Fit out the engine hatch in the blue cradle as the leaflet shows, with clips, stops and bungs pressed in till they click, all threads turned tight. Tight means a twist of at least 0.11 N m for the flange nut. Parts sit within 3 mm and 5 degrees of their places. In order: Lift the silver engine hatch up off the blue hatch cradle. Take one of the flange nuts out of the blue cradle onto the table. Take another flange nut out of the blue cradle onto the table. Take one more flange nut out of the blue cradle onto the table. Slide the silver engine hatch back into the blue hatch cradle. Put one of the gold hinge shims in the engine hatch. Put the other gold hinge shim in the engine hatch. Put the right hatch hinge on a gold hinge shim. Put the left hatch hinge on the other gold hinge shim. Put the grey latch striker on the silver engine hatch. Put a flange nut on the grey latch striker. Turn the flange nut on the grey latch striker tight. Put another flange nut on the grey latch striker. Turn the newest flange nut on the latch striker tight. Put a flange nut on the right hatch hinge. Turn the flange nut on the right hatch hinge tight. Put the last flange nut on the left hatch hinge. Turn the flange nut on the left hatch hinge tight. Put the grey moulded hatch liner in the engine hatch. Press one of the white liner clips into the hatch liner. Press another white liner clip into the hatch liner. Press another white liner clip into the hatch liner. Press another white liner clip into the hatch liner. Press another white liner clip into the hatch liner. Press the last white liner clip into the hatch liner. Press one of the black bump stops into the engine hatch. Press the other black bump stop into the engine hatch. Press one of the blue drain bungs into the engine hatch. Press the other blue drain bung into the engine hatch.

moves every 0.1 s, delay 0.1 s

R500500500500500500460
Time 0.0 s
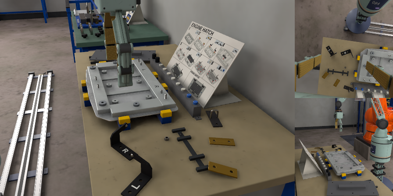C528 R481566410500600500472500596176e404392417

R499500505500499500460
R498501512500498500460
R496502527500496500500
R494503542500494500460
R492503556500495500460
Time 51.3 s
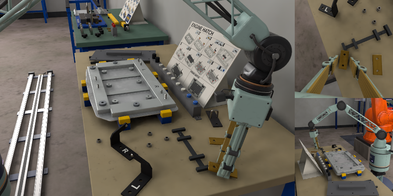C528 R557631393483598493524511597047e471486410

hold
hold
R500502500
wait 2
R500502500500500500525
hold
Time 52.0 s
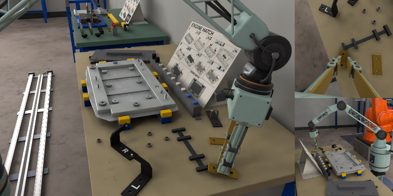C528 R557631393483598492524512596025e471485410

hold
hold
hold
hold
hold
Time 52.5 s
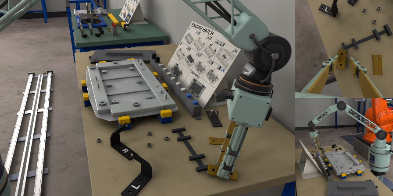C528 R557631393483598492524512596050e471486410

hold
R501492500
R501485500501500499500
R500481500504500491500
R500484500508501483500
R499488500507501486500
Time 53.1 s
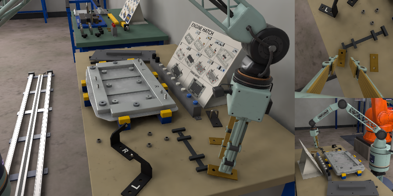C528 R557625393494600497525504597050e464476408

R500495499
R501501501501500499500
hold
hold
hold
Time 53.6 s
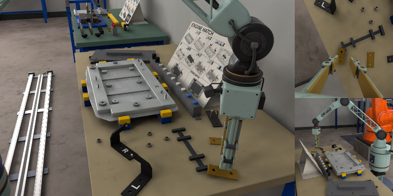C528 R557623393500600500525500597050e460472406

R498505495503499501493
R496510491506498502500
R496516489509497503500
R496517492510497503500
R498516495507498502500
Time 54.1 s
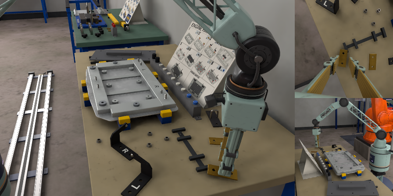C528 R556628390497600509522492597043e462475401

R499511497
R499505500501500500500
R500503500
hold
R500502500500500501482
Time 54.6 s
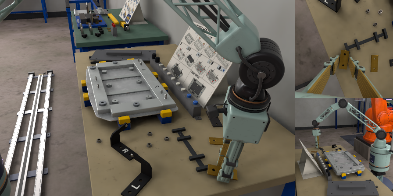C528 R555631389496599513521488597043e465479397

hold
R499502500500500500500
hold
R500502501
hold
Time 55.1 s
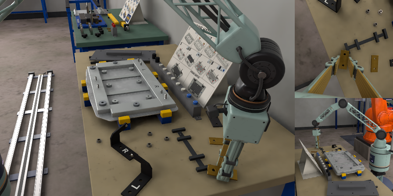C528 R555631389495599513521488597035e465480397

hold
hold
R500494500
R499484502500499500500
R496469510500494499500
R492461522500487498500
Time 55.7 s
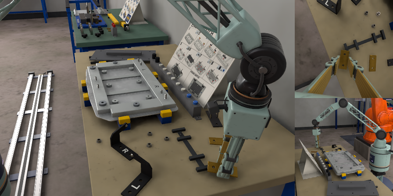C528 R555625391495599513518488598035e462476399

R485463538499477497500
R480471550499468496500
R476482559498462496500
R474487563499459497500
R474492565499459497500
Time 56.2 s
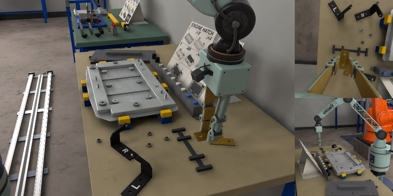C528 R546613413498600509469491595035e452462412

R474493565499458498500
R473494566500458498500
R474495566500457498500
R474494565500457498500
R474493565499457498500
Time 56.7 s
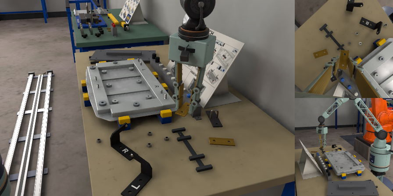C528 R531609450499600503408498539035e440451436

R474494564499458499500
R474494563499460500500
R478499557499467500500
R481503547500477501500
R488509529501488501500
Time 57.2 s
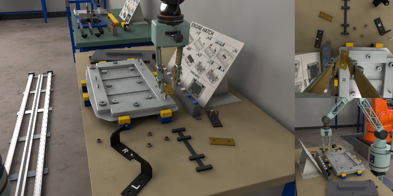C528 R519607478501600499402500479035e432448451

R494512514502495501500
R499508504
R501503500
hold
hold
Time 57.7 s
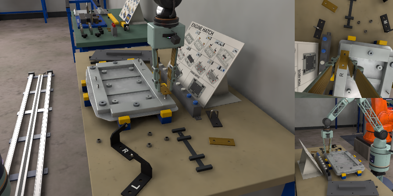C528 R517611484500600500404500472035e433449456

hold
R500501499
R500503499
R500504499
R500506500
R500509500
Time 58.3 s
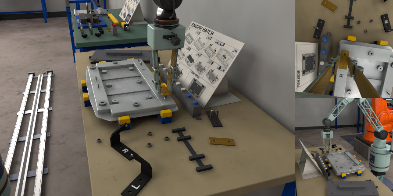C528 R517612484500600500404500472035e433449456

R500512500
R500511500
R500509500
R500506500
hold
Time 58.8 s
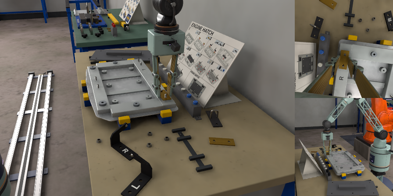C528 R517618484500600500404500472035e436452457

hold
R499502500500500500510
R499502500500500500508
hold
R500502500
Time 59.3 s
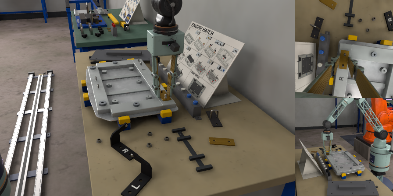C528 R517618484500600500404500472043e436451457

hold
hold
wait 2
R500495500
R500487499500501500507
R504476494500506500500
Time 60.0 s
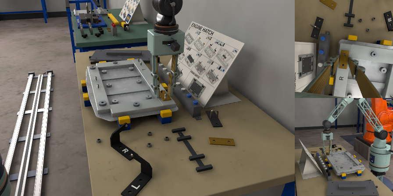C528 R517616484500600500404500472043e436451456

R510471488500513500500
R517477480500522500500
R523486473500530501500
R529498466500536501500
R532505462500539500500
